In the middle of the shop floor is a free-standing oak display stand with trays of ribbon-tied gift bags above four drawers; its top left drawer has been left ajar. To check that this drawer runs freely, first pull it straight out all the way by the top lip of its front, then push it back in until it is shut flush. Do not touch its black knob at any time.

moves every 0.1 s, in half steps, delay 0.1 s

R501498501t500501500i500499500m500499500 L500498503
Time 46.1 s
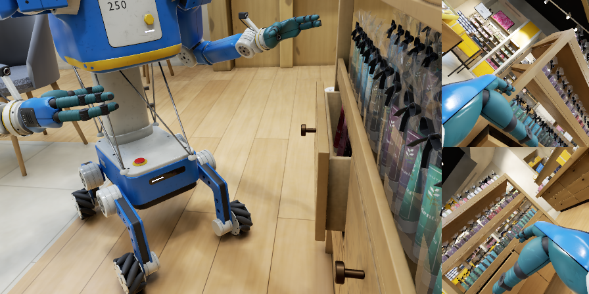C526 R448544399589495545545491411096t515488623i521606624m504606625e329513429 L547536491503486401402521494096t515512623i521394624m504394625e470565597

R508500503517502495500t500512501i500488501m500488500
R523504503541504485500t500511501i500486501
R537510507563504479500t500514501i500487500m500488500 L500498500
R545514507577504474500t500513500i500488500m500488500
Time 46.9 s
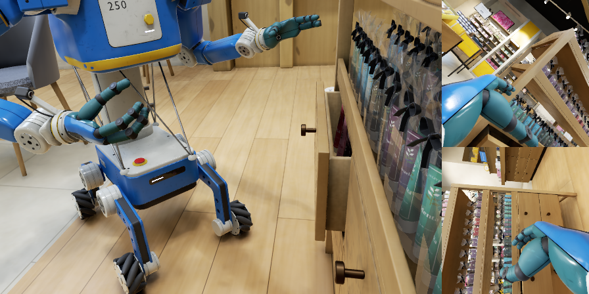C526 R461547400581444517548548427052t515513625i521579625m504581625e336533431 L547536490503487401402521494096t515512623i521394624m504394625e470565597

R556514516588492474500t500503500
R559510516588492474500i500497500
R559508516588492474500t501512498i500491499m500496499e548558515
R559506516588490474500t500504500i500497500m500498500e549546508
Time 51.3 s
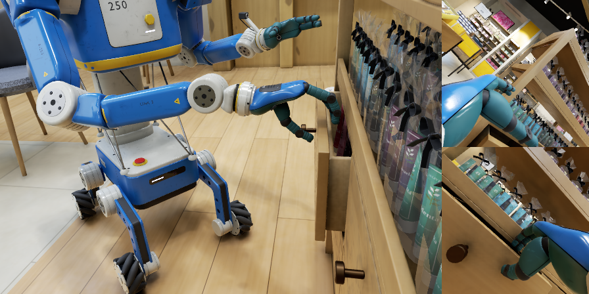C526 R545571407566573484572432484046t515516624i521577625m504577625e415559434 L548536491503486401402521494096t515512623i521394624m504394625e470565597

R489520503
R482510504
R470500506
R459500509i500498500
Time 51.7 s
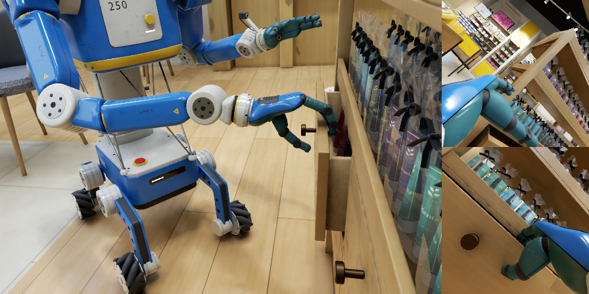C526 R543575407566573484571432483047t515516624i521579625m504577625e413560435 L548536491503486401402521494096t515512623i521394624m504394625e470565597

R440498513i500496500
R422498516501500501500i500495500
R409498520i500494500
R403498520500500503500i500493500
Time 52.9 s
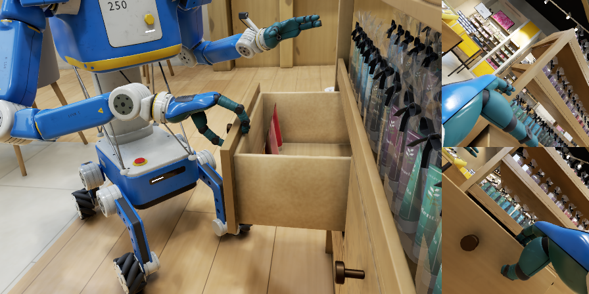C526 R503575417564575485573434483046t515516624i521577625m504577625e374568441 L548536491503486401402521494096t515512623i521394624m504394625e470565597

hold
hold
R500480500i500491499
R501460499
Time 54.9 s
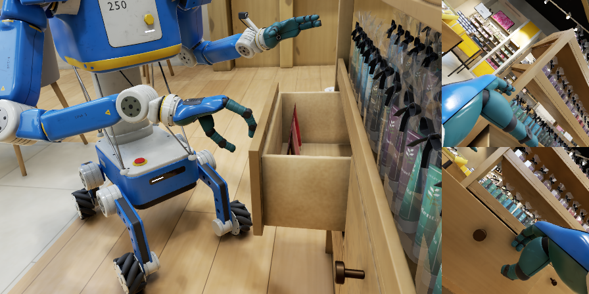C526 R509577415563576486574435483044t515516624i521577626m504575625e378568440 L547536491503486401402521494096t515512623i521394624m504394625e470565597

R605498477499500496500m500505501
R604498478499500496500
R595498478499500496500m500505501
R590496481499500496500m499505501
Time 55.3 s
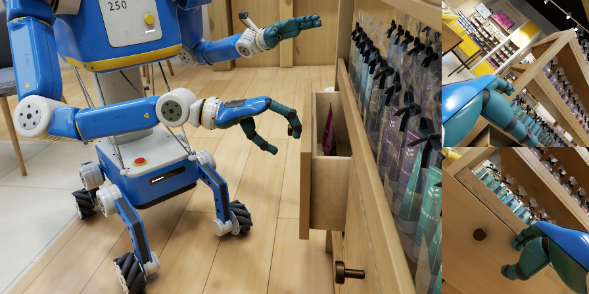C526 R533577410566574485572432483045t515516624i521577626m504576625e403565436 L547536491503486401402521494096t515512623i521394624m504394625e470565597

R574496485
R558496489m499505501
R541496491499500499500
R527496494m500505500
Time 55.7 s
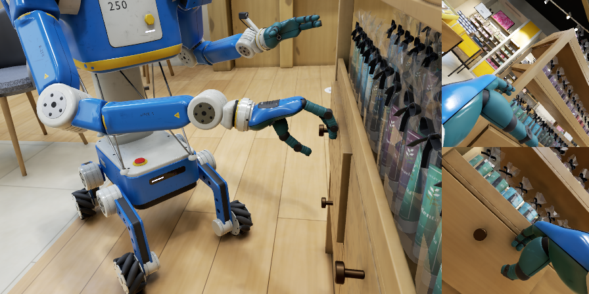C526 R545577407567573485571431484045t515516624i521577626m504577626e414560435 L548536491503486401402521494096t515512623i521394624m504394625e470565597

R513498496
R504498499
R503498500500500500500m500506501
hold
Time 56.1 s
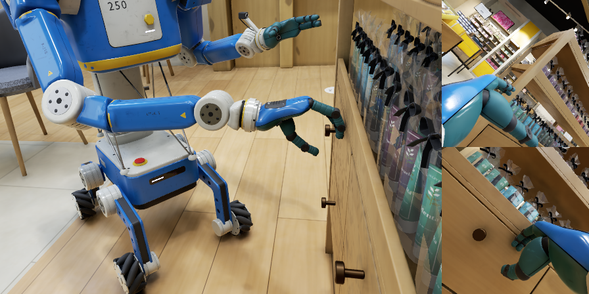C526 R548577406568572484570430484045t515516624i521577626m504576625e418559434 L547536491503486401402521494096t515512623i521394624m504394625e470565597

R503498500
R491496503t500489500i500512499m500520500
R469492508t500477500i500524500m500530500
R443482513501500504500t500474499i500523500m500542496
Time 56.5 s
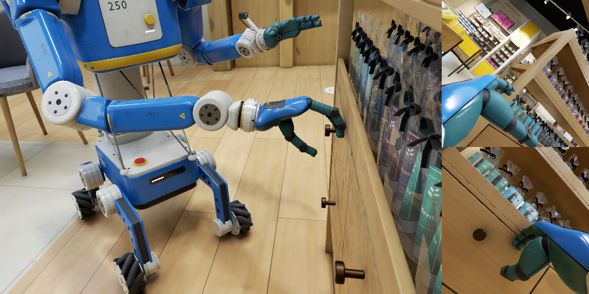C526 R546577407568572484570430484058t515511625i521583626m504585625e417559435 L548536491503486401402521494096t515512623i521394624m504394625e470565597

R419474516501500507500t500482498
R406468520501500507500i500507498m500505499
R402462522503500506500t500497499m500491502
R412460520503500506500m500489503
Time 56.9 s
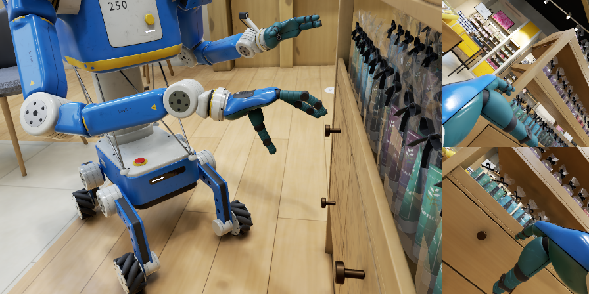C526 R530572410565574484573433483096t515489623i521604625m504615623e403564436 L548536491503486401402521494096t515512623i521394624m504394625e470565597

R425464519
R449474513501500504500
R473488506
R493494501
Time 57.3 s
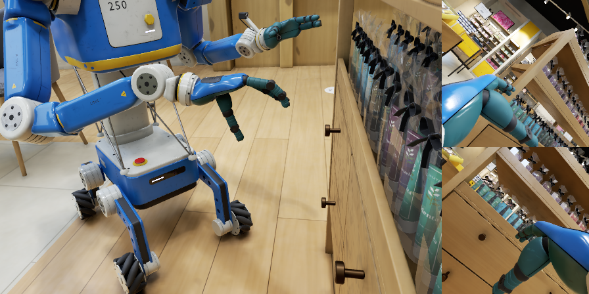C526 R517566414563577485575436482096t515487623i521606624m504607625e389566436 L547536491503486401402521494096t515512623i521394624m504394625e470565597

hold
hold
hold
hold
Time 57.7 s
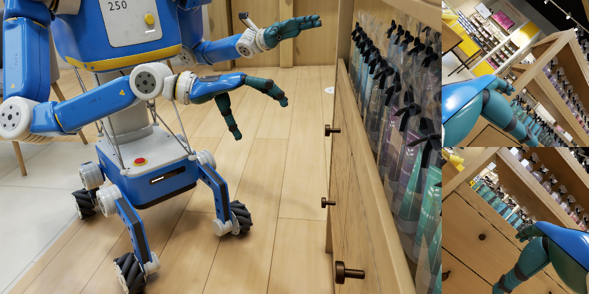C526 R516566414562577485575436482096t515487623i521606624m504607625e389566436 L548536491503486401402521494096t515512623i521394624m504394625e470565597

hold
hold
hold
hold
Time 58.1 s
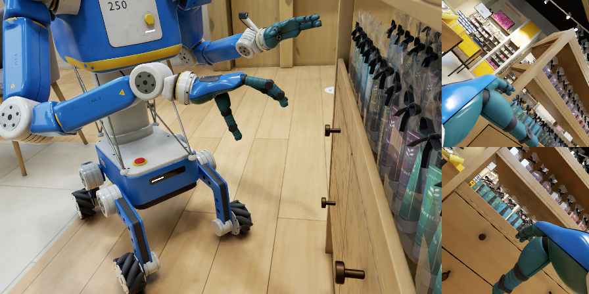C526 R516566414562577485575436482096t515487623i521606624m504607625e389566436 L548536491503486401402521494096t515512623i521394624m504394625e470565597

hold
hold
hold
hold
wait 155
done
